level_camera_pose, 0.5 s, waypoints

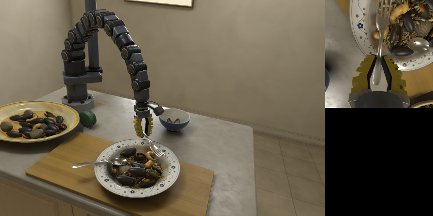R -31 440 673, 11 98 -17, -83 0 -55, 9. Camera 558, 4 45 89, 100 -8 0
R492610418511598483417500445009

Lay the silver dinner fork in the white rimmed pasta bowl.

R492613418512598483417500444009
